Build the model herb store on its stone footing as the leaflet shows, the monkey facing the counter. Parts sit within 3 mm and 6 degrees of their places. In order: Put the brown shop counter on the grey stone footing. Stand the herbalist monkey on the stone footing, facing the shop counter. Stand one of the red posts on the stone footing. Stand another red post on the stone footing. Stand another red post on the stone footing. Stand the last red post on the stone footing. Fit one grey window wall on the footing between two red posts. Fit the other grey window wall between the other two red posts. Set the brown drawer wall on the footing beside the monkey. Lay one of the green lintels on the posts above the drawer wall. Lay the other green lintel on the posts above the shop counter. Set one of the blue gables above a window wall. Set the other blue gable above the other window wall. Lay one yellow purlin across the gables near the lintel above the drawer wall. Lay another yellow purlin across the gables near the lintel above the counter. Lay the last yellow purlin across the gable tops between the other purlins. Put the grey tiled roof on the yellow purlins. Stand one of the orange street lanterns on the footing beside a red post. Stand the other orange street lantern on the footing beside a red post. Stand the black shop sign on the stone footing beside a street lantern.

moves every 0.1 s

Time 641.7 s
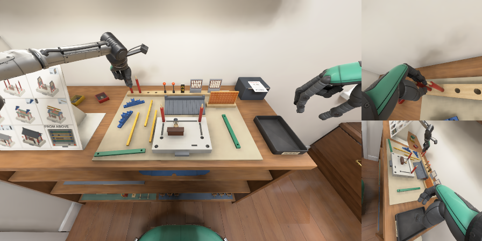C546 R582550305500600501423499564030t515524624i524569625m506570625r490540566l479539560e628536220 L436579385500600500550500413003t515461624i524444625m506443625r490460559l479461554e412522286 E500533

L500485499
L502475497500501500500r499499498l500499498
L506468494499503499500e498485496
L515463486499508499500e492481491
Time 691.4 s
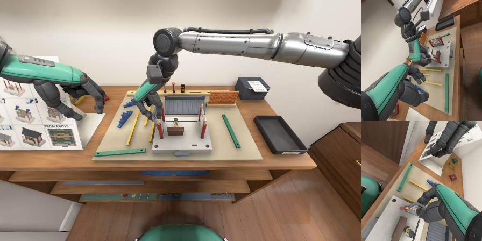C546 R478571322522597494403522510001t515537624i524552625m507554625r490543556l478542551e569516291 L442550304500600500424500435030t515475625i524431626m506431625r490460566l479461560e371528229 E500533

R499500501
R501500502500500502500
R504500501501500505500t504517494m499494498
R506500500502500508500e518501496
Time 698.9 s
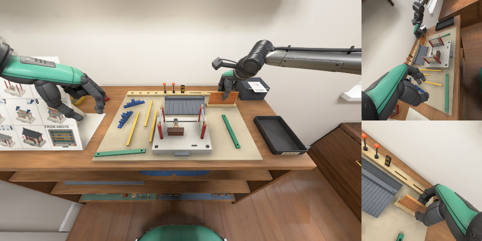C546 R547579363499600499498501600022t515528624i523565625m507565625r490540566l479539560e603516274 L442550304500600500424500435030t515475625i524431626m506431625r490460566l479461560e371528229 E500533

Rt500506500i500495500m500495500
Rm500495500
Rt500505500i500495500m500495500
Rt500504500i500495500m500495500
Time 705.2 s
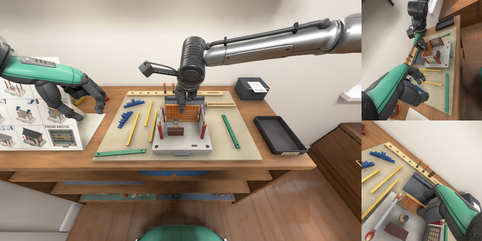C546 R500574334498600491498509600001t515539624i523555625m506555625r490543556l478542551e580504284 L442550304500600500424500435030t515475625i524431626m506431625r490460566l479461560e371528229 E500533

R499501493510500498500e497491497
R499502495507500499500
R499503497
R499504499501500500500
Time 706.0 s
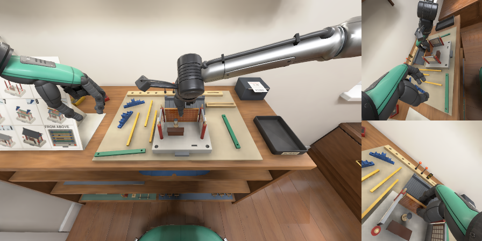C546 R500576332500600502498498600001t515539624i523555625m506555625r490543556l478542551e580503284 L442550304500600500424500435030t515475625i524431626m506431625r490460566l479461560e371528229 E500533

hold
hold
R500501500
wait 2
Rt500512496i499494498m500494497
Rt500508498i500496499m500496499
Rt500503499i500499499m500499499
Rt501500500i500501500m500501500
Rt500499500m500501500
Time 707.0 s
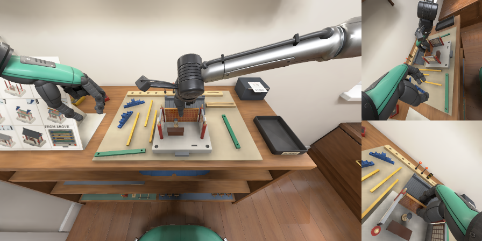C546 R500576332500600502498498600004t515537624i523556625m506556625r490543556l478542551e580503284 L442550304500600500424500435030t515475625i524431626m506431625r490460566l479461560e371528229 E500533

Rt500499500i500502500m500502500
Rt500498500i500502500m500502500
Rt500498500i500503500m500502500
Rm500503500r500499502l500499501
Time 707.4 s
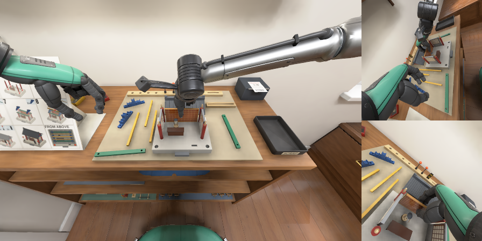C546 R500576332500600502498498600008t515535624i523559625m506558625r490543556l478542551e580503284 L442550304500600500424500435030t515475625i524431626m506431625r490460566l479461560e371528229 E500533

Rt500498500r500498504l500499504
Ri500501500r500499503l500499503
Rr500499506l501499505
hold
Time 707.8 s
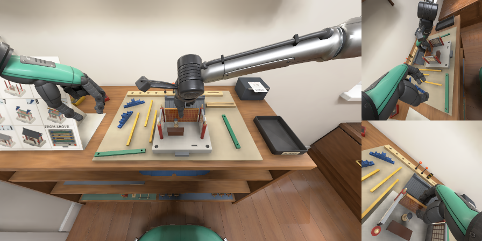C546 R500576332500600502498498600011t514533624i523560625m506560625r490541562l478540556e580503284 L442550304500600500424500435030t515475625i524431626m506431625r490460566l479461560e371528229 E500533

Rr500500504l500500503
Rr500500502l500500502
Rr500500502
R500498500
R500490499l501500501
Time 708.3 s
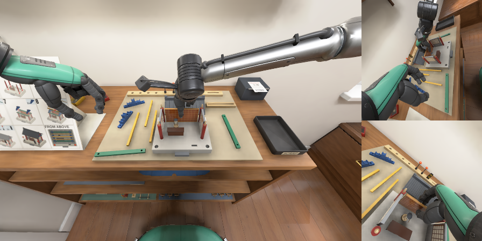C546 R500576332500600502498498600011t515533624i523560625m506560625r490541565l478540559e580503284 L442550304500600500424500435030t515475625i524431626m506431625r490460566l479461560e371528229 E500533

R500480499
R500478500
R500482500
R500491500
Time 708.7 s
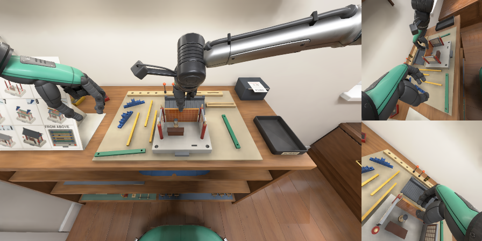C546 R500568332500600502498498600011t515533624i523560625m506560625r490541566l479540559e581500282 L442550304500600500424500435030t515475625i524431626m506431625r490460566l479461560e371528229 E500533

hold
R500499500
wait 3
Rt500498500i500503501
Rt500489502i500514503m499493494
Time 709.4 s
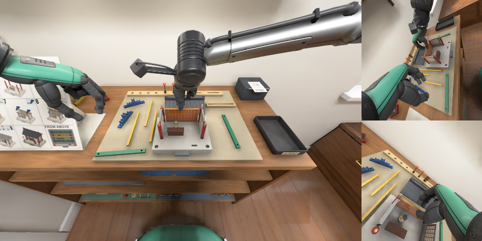C546 R500568332500600502498498600012t514533624i523561625m506560625r490541566l479540559e581500282 L442550304500600500424500435030t515475625i524431626m506431625r490460566l479461560e371528229 E500533

Rt500473503i497529503m499483476
Rt501463500i494536499m500483460
Rt501467496i494530495m501493461
Ri495516496m501500478
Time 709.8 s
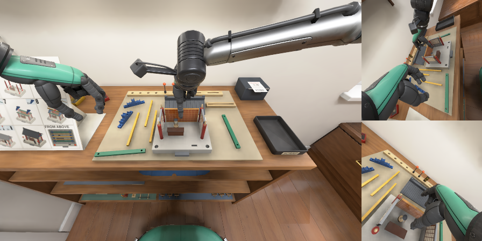C546 R500568332500600502498498600058t515497626i518599626m506542585r490541566l479540559e581500282 L442550304500600500424500435030t515475625i524431626m506431625r490460566l479461560e371528229 E500533

Rm500500492
Rm500501496
Rm500501497
Rt500499500
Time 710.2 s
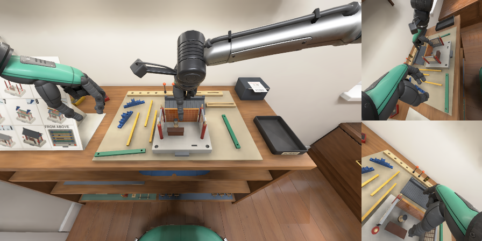C546 R500568332500600502498498600071t515488623i516605624m506543575r490541566l479540559e581500282 L442550304500600500424500435030t515475625i524431626m506431625r490460566l479461560e371528229 E500533

R501497500500499500500t500511501i499491501
R504490499500496500500t500516501i499485501e507495494
R508486499500491500500t500515497i500485496e515495490
R513487498500486500500t500512491i500487489
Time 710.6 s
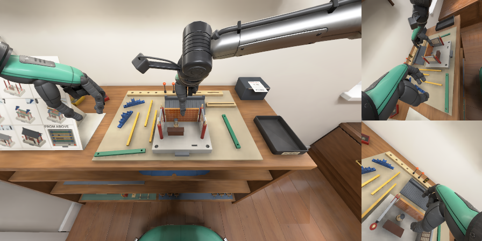C546 R501564332500600502492498600048t515503623i515590624m506544574r490541566l479540559e584499280 L442550304501600500424500435030t515475625i524431626m506431625r490460566l479461560e372528229 E500533

R517490498500483500500t501513483i501488483
R519493497500482500500i501490487
R519496497500481500500t500511492i501490494
R519498497500481500500t500510497i501490499
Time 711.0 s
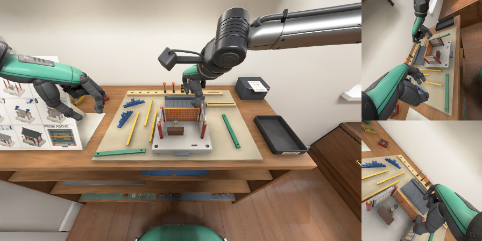C546 R509561331499600502466498594027t516517607i516575608m506544574r490541566l479540559e596502274 L442550304501600500424500435030t515475625i524431626m506431625r490460566l479461560e371528229 E500533

R520499498500481500500t501510499i501495500
R520500498500481500500t500501500i500496500e522511485
R520501497500481500500t500499500
R520502497500481499500i500498500
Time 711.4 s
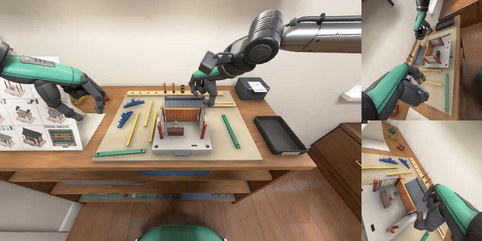C546 R517561330499600501442498581017t517524607i517568608m506544574r490541566l479540559e606508268 L442550304501600500424500435030t515475625i524431626m506431625r490460566l479461560e371528229 E500533

R520504497500481499500t500503500
R520504498500481500500t500501499i500498499
R521505498500481500500i500498499m500500498r500500499l500500499
R521506498500481499500t500501500i500499500m501500500r500499501l500499500
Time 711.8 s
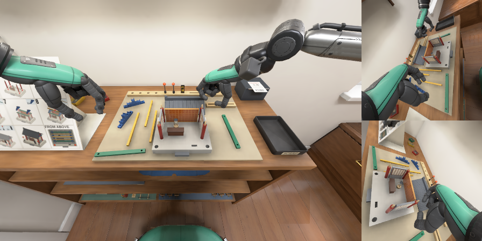C546 R526563329499600501421499562015t517525606i517566607m506544574r490541565l479540559e613515263 L442551304501600500424500435030t515475625i524431626m506431625r490460566l479461560e371528229 E500533

R520507497500481499500i500499500m500500499r500500499l500500499
R520508498500481500500m500500499
R520509498500481500500i500501500m500500501r500500501l500500501
R521510497500481500500t501501500e504507496
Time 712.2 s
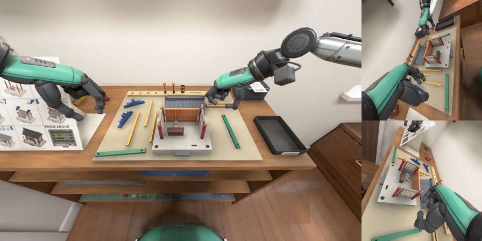C546 R534567328499600501407499538013t517526606i517566607m506543573r490541565l478539559e616520260 L442550304501600500424500435030t515475625i524431626m506431625r490460566l479461560e371528229 E500533

R521512497500481499500m500500501r500500501
R520514498500481499500
R519517498500481499500
R519521497500481500500
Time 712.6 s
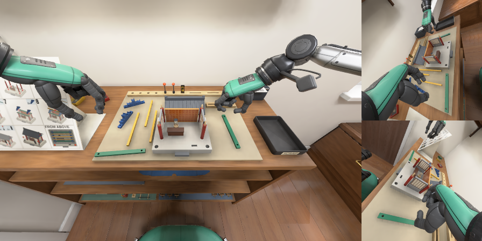C546 R543573327499600500401499511013t518527606i517567608m506543574r490540566l478539560e617524260 L442550304500600500424500435030t515475625i524431626m506431625r490460566l479461560e371528229 E500533

R518525497500483500500
R514530498500488499500
R509530499500493499500
R504523500
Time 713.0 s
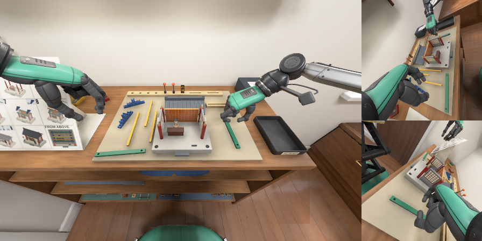C546 R549585326499600500400499492013t518527606i517567608m506543574r490540566l478539560e616528261 L442550304500600500424500435030t515475625i524431626m506431625r490460566l479461560e371528229 E500533

R501514500e499501502
R500506500
hold
hold
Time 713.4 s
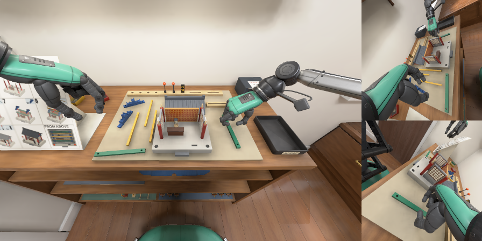C546 R549588326500600500400500492013t518527606i517567608m506543574r490540566l478539560e616528261 L442550304500600500424500435030t515475625i524431626m506431625r490460566l479461560e371528229 E500533

hold
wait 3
R499508499500499500500
R499517499499498499500
R500519500
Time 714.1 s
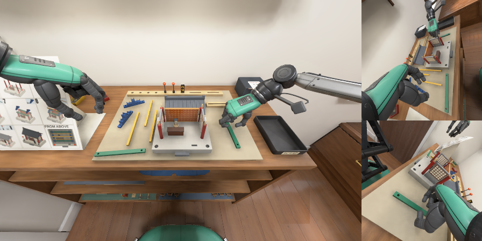C546 R549592325500600499400500491013t518527606i517567608m506543574r490540566l478539560e616530262 L442550304500600500424500435030t515475625i524431626m506431625r490460566l479461560e371528229 E500533

R500515500
R500509499
hold
hold
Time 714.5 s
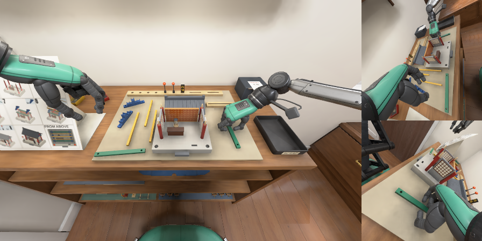C546 R549596325501600499400500490013t518527606i517567608m506543574r490540566l478539560e615531263 L442550304500600500424500435030t515475625i524431626m506431625r490460566l479461560e371528229 E500533

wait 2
R500500500
R500501500
hold
Rt500505500i500495500
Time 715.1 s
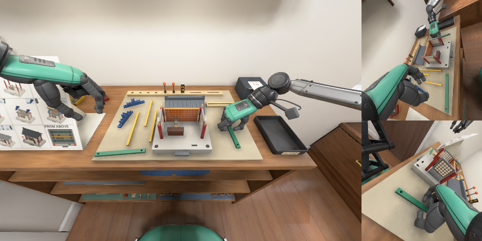C546 R549596325500600499400500490013t518527606i517567607m506543574r490540566l478539560e615531263 L442550304500600500424500435030t515475625i524431626m506431625r490460566l479461560e371528229 E500533

hold
hold
Rt500502500i501495500
hold
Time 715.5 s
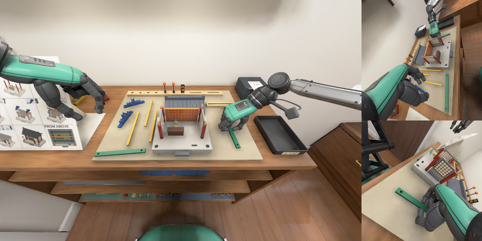C546 R549596325500600499400500490005t518532607i518561608m506543574r490540566l478539560e615531263 L442550304500600500424500435030t515475625i524431626m506431625r490460566l479461560e371528229 E500533

Rt500502500i501495500
Rt500503500i500498500
R500501500t500500499i500499499l501500499
Rt500502498i500497498m500500498r500500498l501500498
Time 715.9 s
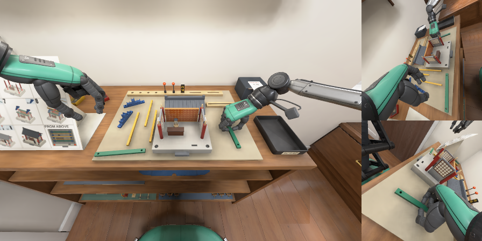C546 R549596325500600499400500490003t517533606i518559607m506543574r490540566l479539559e615531263 L442550304500600500424500435030t515475625i524431626m506431625r490460566l479461560e371528229 E500533

Rt501504497i501495497m500500497r500500497l501500497
Rm500500497r500500497
Rt501505498i501494498m500500497r500500497l501500497
Rm500500497r500500497
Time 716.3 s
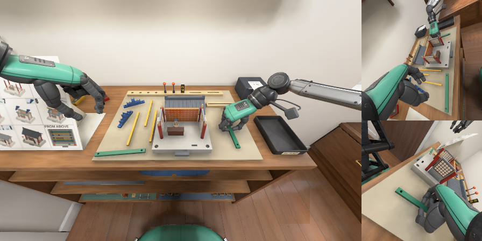C546 R549596325500600499400500490002t518534606i519559607m507544570r490540562l479539556e615531263 L442550304500600500424500435030t515475625i524431626m506431625r490460566l479461560e372528229 E500533

Rt500505498m500500497r500500497l501500498
Rm500500497r500500497l500500498
R501496500
R500489500m500500497r500501497l500501498
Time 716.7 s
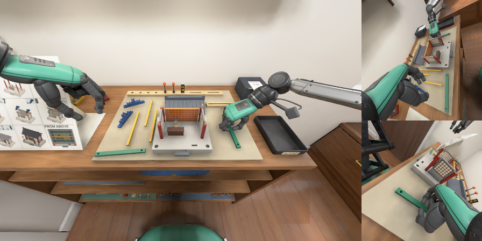C546 R549595325501600499400500490002t518534606i518559608m507544566r490540559l479539554e615531263 L442550304500600500424500435030t515475625i524431626m506431625r490460566l479461560e371528229 E500533

R497478500500503500500
R493467500500508500500
R489462501500513500500i501494497m500501498r500501499l500501499
R485463502500517501500e502486495
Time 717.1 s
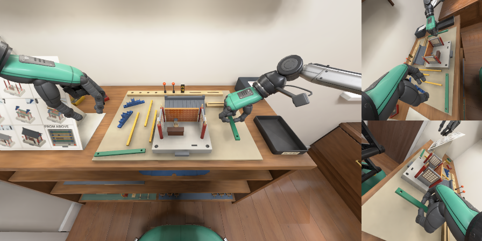C546 R545582326501600499400501504003t518534606i518559608m507544564r490541557l479541552e616528261 L442550304500600500424500435030t515475625i524431626m506431625r490460566l479461560e371528229 E500533

R482467502500518501500
R482471502500519500500m500501499r499501499l500501499
R481474502500519500500
R481475503500519501500
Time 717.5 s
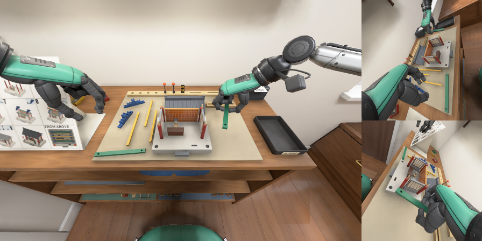C546 R537570327500600499405500531003t518534606i518559608m507545562r490542556l478542551e617523260 L442550304500600500424500435030t515475625i524431626m506431625r490460566l479461560e371528229 E500533

R481477502500519501500
R481479502500519500500
R480480502500519500500e492482504
R480482502500519500500
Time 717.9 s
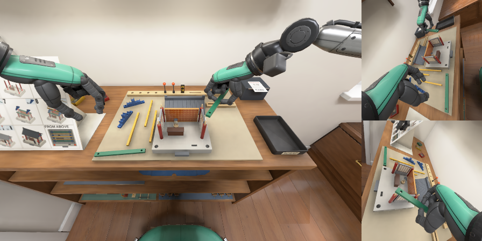C546 R529561328500600499417500556003t518534606i518559608m507545562r490542556l478542551e614517261 L442550304500600500424500435030t515475625i524431626m506431625r490460566l479461560e371528229 E500533

R481483502500519501500
R481484502500519501500
R481485503500519500500
R480487503500519500500
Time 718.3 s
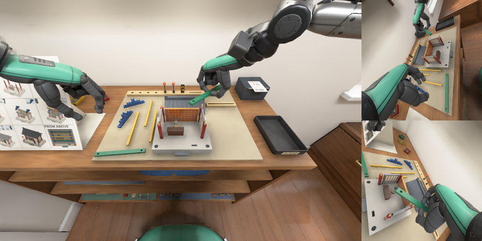C546 R521555330500600500436500577003t518534606i518559608m507545562r490542556l478542551e609509264 L442550304500600500424500435030t515475625i524431626m506431625r490460566l479461560e371528229 E500533

R480489502499519500500e481478510
R480490502499519500500
R480491502500519500500
R480494502500519500500
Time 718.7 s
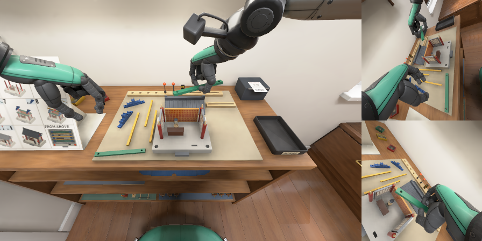C546 R513551331500600499460500592003t518534606i518559608m507545562r490542556l478542551e601501269 L442550304500600500424500435030t515475625i524431626m506431625r490460566l479461560e371528229 E500533

R481497503500519500500
R481501503500520501500
R481507502500519501500
R482515502500518500500e468490513
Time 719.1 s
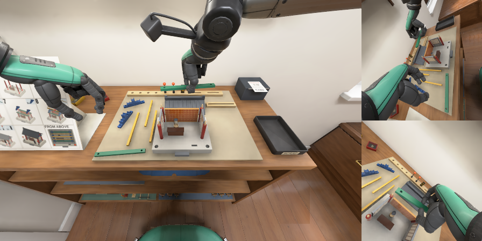C546 R505552332499600500487500599003t518534606i518559608m507545562r490542556l478542551e590496274 L442550304500600500424500435030t515475625i524431626m506431625r490460566l479461560e371528229 E500533

R485523502500515500500
R491529501500509500500
R496528500
R499521500
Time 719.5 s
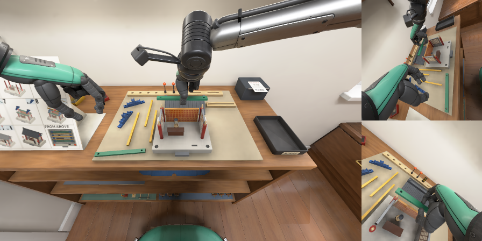C546 R501564332499600499498500600003t518534606i518559608m507545562r490542556l478542551e582496279 L442550304500600500424500435030t515475625i524431626m506431625r490460566l479461560e371528229 E500533

R500513500
hold
R500501499
hold
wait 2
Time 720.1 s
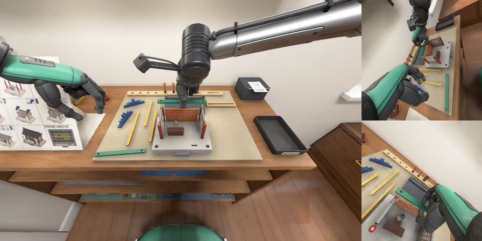C546 R501566332499600500498500600003t518534606i518559608m507545562r490542556l478542551e581498280 L442550304500600500424500435030t515475625i524431626m506431625r490460566l479461560e371528229 E500533

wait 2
R499501499502500500500
R499503499504500499500
R499504499504500499500e495497500
R500504500e497498500
